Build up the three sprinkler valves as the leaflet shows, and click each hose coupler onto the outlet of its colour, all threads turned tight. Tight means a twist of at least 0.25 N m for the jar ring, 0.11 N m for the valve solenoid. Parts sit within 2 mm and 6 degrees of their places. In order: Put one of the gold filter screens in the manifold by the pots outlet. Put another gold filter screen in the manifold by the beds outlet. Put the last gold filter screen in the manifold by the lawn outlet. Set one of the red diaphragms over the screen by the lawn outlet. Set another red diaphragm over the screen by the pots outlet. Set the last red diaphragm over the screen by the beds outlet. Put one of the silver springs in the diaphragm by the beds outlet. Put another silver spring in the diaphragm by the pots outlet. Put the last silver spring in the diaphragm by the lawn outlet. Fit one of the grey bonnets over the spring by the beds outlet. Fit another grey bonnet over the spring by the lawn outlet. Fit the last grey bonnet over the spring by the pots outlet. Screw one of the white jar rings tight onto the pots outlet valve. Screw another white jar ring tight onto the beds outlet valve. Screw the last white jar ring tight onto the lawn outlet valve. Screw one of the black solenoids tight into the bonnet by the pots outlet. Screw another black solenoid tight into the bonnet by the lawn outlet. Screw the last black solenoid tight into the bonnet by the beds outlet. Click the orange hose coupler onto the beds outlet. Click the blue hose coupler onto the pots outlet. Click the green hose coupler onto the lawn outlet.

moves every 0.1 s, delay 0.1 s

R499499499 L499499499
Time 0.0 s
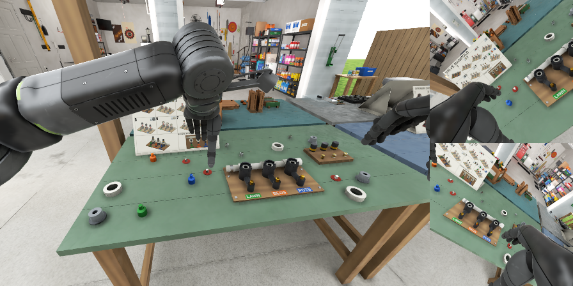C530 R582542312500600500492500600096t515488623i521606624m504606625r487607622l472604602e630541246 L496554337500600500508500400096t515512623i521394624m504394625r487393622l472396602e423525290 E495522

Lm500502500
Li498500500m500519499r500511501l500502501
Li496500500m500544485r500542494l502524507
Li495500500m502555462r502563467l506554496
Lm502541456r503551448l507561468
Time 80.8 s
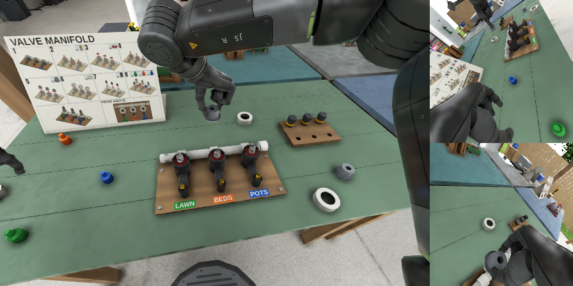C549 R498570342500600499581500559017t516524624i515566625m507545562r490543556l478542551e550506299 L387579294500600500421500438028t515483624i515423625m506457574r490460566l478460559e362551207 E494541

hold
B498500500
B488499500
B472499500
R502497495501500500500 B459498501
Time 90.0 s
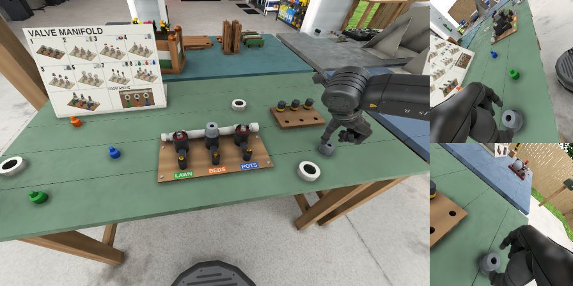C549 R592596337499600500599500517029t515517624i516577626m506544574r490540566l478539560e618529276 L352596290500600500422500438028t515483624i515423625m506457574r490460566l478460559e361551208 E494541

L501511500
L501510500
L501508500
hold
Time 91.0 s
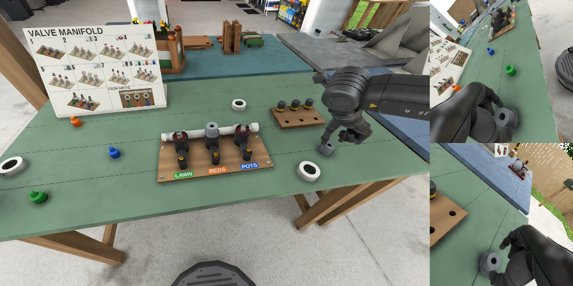C549 R592596337499600500599500517029t515517624i516577626m506544574r490540566l478539560e618529276 L353602290500600500422500438023t515480624i515426625m506457574r490460566l478460559e361551208 E494541

Lt500497500i500505500
Lt500497500i500505500
Lt500497500i500505500
Lt500501500i500501500
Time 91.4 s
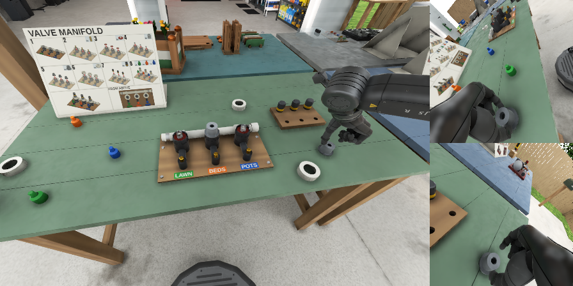C549 R592596337499600500599500517029t515517624i516577626m506544574r490540566l478539560e618529276 L353602290500600500422500438019t515477624i515430626m506457574r490460566l478460559e361551208 E494541

Lt500495499i501507498r500500499l501500500
Lt501488497i502513496m500500497r500500497l501500498
L501498500t501482496i502516496
L504492501500501500500m501500497r500500497l501500497
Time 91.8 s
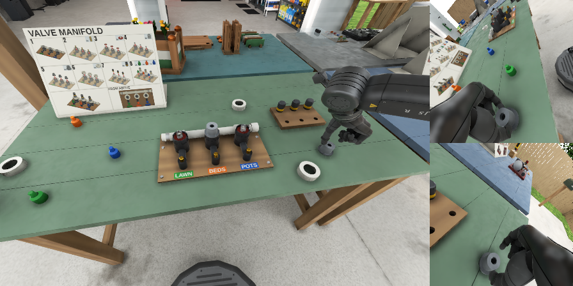C549 R592596337499600500599500517029t515517624i516577626m506544574r490540566l478539560e618529276 L353602290500600500422500438017t515477624i516433625m506457573r490460565l479460559e361551208 E494541

L511484504500502500500m501500497r500500497
L524479509500504501500t502484496i502516495m500500497l500500498
L536476514500505501500m500500497r500500497l500500498
L545475517500506500500m500500497l500500498
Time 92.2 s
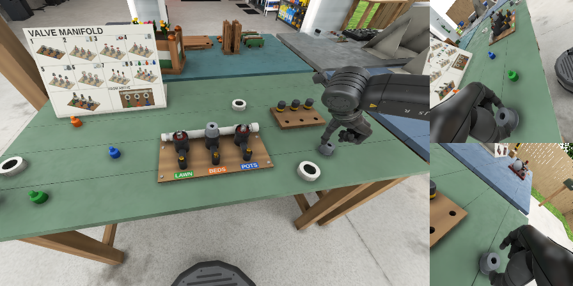C549 R592596337500600500599500517029t515517624i516577626m506544574r490540566l478539560e619529276 L359596293499600500419500441016t515475624i516433625m506457568r490460561l479460555e361551209 E494541

L548476519500507499500i502515496m500500497r500499497l500499498
L550477520500508500500
L551479520500508500500m500499498r500499498l500499498
L552482520500509500500
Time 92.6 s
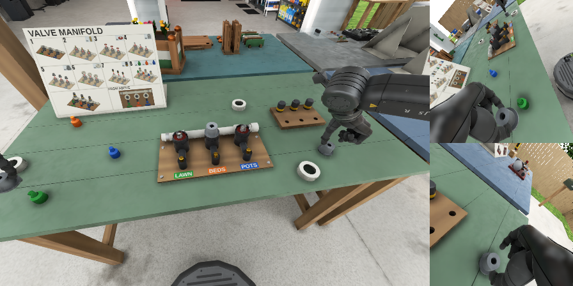C549 R592596337499600500599500517029t515517624i516577626m506544574r490540566l478539560e618529276 L376588299499600500414499448016t515475624i516433625m507457565r490459558l479459553e361551215 E494541

L553484521501509499500
L554488521501509499500m500499498r499499499l500499499e501498536
L553491521500509500500
L553493521500509500500
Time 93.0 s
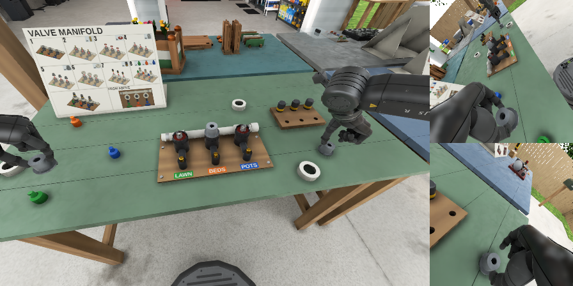C549 R592596337500600500599500517029t515517624i516577626m506544574r490540566l478539560e618529275 L397582308500600500409500459016t515475624i516433625m507456564r490459557l478459552e361551228 E494541

L554495520500509500500t503484496r500498499
L554496520500509499500
L554496521501510499500e515496545
L554496521501509500500
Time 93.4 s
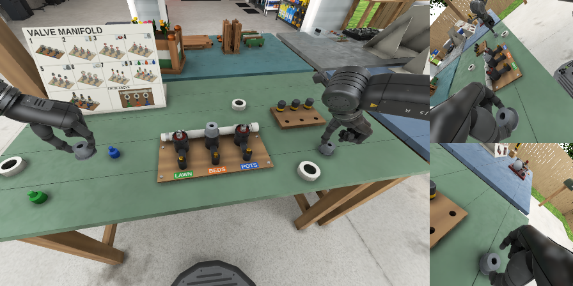C549 R592596337499600500599500517029t515517624i516577626m506544574r490540566l478539560e618529275 L422579318500600500404500473017t516475624i516433625m507455562r490457556l478458551e366550250 E494541

L554495520501509500500
L554495520500509500500
L553496521500508500500e530495544
L554496521501508500500e533493542
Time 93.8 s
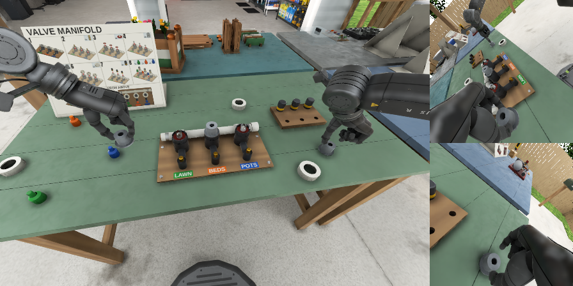C549 R592595337499600500599501517029t515517624i516577626m506544574r490540566l478539560e618528275 L442578325499600500401499485017t516475624i516433625m507455562r490457556l478458551e373549265 E494541

L552495520501507499500
L550496519500507499500
L544497517500505500500
L531504511501504500500
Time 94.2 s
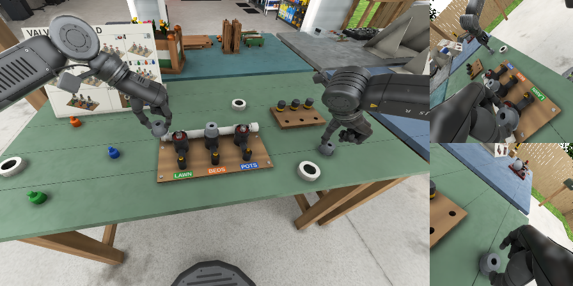C549 R592596337499600500599501517029t515517624i516577626m506544574r490540566l478539560e618529275 L463577334500600500400500495017t516475624i516433625m507455562r490457556l478458551e388547281 E494541

L516509505
L505507501501501499500
hold
L499499499
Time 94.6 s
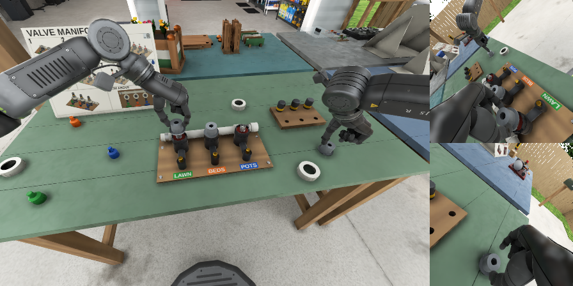C549 R592596337499600500599501517029t515517624i516577626m506544574r490540566l478539560e618529275 L472579338500600501400500500017t516475624i516433625m507455562r490457556l478458551e395548287 E494541

hold
hold
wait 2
L497499499
hold
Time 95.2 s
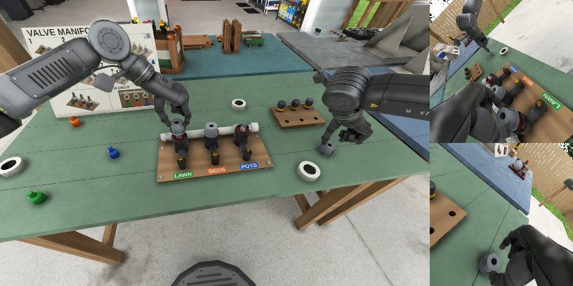C549 R592596337499600500599501517029t515517624i516577626m506544574r490540566l478539560e618529275 L472579338500600501400500500017t516475624i516433625m507455562r490457556l478458551e395548287 E494541

hold
L499499498
hold
hold
R499505499500500499500 L500503499e499499499
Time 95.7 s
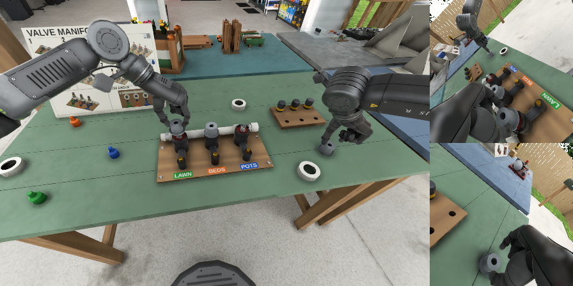C549 R592596337499600500599501517029t515517624i516577626m506544574r490540566l478539560e618529275 L472580337500600501400500500017t516475624i516433625m507455562r490457556l478458551e395548287 E494541

R498512499e500510505 L500508499501500500500
R498515499e501513505 L500510499
R499512499 L500510499501500499500
R499506499 L500509499
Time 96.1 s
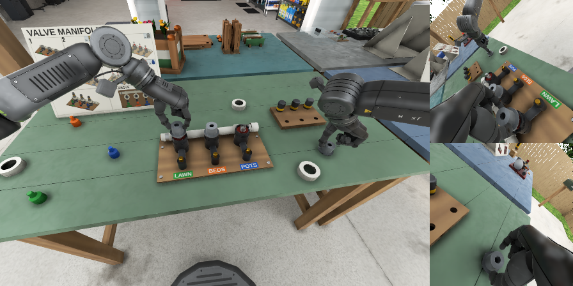C549 R592601337500600500599500517029t515517624i516577626m506544574r490540566l478539560e618532276 L472583338500600502400500500017t516475624i516433625m507455562r490457556l478458551e394549286 E494541

R499502499 L499508499
L499504499
hold
hold
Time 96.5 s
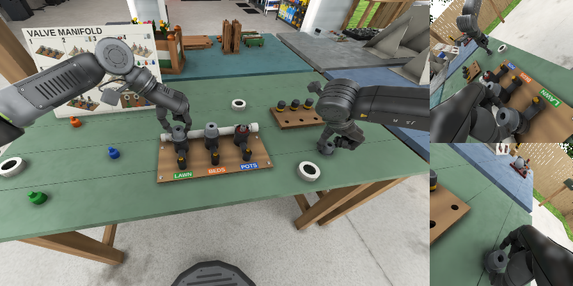C549 R592602337500600500599500517029t515517624i516577626m506544574r490540566l478539560e618533277 L472586338501600502400501500017t516475624i516433625m507455562r490457556l478458551e394551286 E494541

Lt501483496
L499500499
R498497499
L499501499
hold
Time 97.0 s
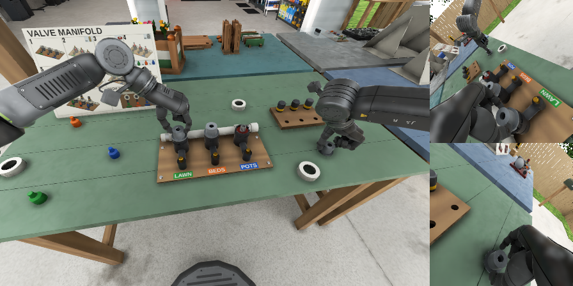C549 R592602337500600500599500517029t515517624i516577626m506544574r490540566l478539560e618533277 L472586338501600502400501500017t516475624i516433625m507455562r490457556l478458551e394551286 E494541

hold
L499499499
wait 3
Rt500501500i500498500 Lt500486496i501513496
Rt500505500i500495500 Lt500494499i500506499
Lt500501500i500499500
Ri500495500
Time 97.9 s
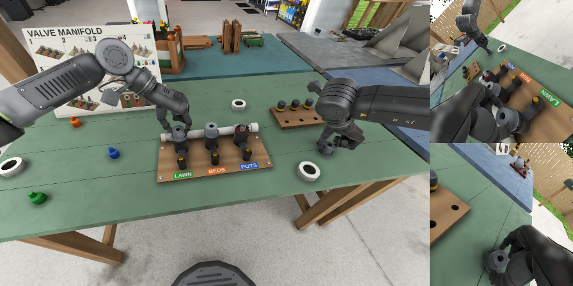C549 R592602337500600500599500517025t515519624i516574626m506544574r490540566l478539560e618533277 L472586338501600502400501500017t515476624i515432625m507455562r490457556l478458551e394551286 E494541

Rt499504500i499495500 Lt501502500i501498500
Ri499495500 Lt501502500i501498500
Rt500504500i500494500 Lt500504500i500496500m500500501
Rt500501500i500497500 Lt500509500i500490500m500501505r500501502l500500503
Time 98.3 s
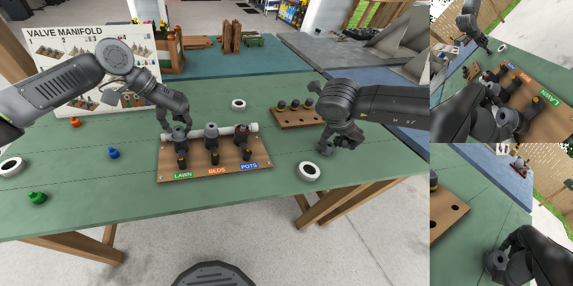C549 R592602337500600500599500517019t515523624i515570626m506544574r490540566l478539560e618533277 L472586338501600502400501500021t516478624i516430625m507455562r490457556l478458551e394551286 E494541

Rt501508499i501491498m500500499r500500499l500500499 Lt499514500i499486500m500501506r500502506l501502505
Rt502514497i502486496m500500497r500500497l501500497 Lt499516500i499484500m500500506r500502504l500501503
Rt502518496i502483495 Lm500500506r500502506l501502505
Rt502517495m500500497r500500497 Lm500500505r500501505
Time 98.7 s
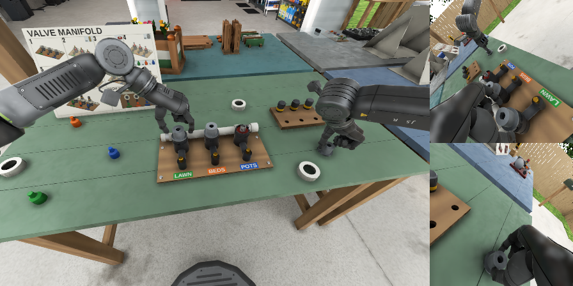C549 R592602337500600500599500517017t515524624i515567625m506544572r490540564l479539558e618533277 L472586338501600502400501500044t515493624i515413626m507456569r490459560l478460555e394551286 E494541

Rt501519495i502483495m500500497r500500497l501500497 Lm500501504
Rm500500497r500500497 Lr500500502l500500502
R499498499m500500497r500500497 Lr500500501
R496493499500498500500m500500497r500500497l500500498 L499492499500499500500r500500501
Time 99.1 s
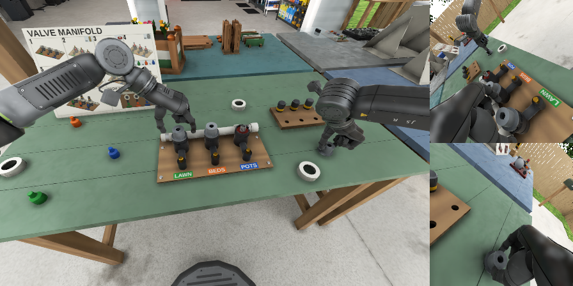C549 R592602337500600500599500517016t515525624i515567625m506544568r490540561l479539555e618533277 L472586338501600502400501500049t515497624i515410625m507457574r490460565l479461559e394551286 E494541

R491486500500496500500 L498484499500497500500
R479480501500491500500t502518495m500500497r500501498l500501498 L488475497500493500500
R467478502500486500500 L475472495500489500500
R459478503500483500500 L460478493500485500500
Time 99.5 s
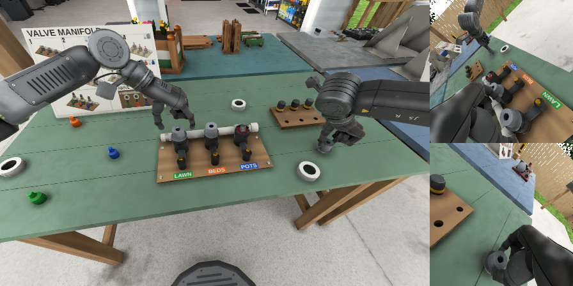C549 R586597337500600500597500526016t514525624i515567625m506544565r491540558l479540553e616529278 L469579337500600502400501493049t515497624i515410625m507457574r490460566l478461560e390547283 E494541

R458480504500482500500m500501498r499501499l500501499 L450488491500483500500e467493468
R459482504500481500500 L447496491500481500500
R461483504500480500500 L449498491500481500500
R463483504500480500500r500501499l500501499e486486508 L451499492499481500500
